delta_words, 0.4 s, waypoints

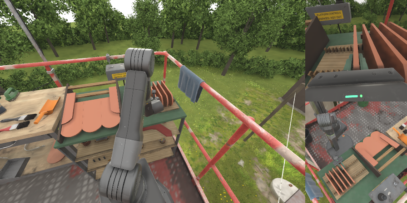R -29 585 723, -27 38 89, 96 0 29, 18. Base. Camera 693, 0 65 76, 100 0 0

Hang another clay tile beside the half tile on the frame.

R right 1 up 6 away 1 close 18 B500500500
